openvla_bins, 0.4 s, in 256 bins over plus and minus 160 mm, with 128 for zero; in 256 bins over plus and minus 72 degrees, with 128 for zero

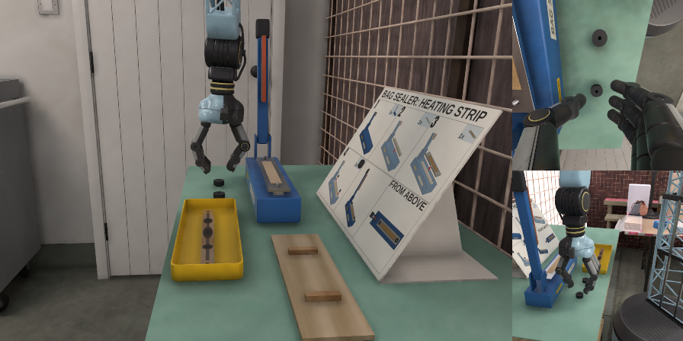R -96 -20 1086, -7 97 25, -99 -4 -11, 39, tips 0 -32 176, 30 30 178, 0 30 178, -30 30 178. Camera 1094, 2 -96 -27

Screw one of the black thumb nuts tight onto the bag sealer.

127 134 130 128 128 128 66 128 128 128 128 128 128 128 128 128 128 128 128
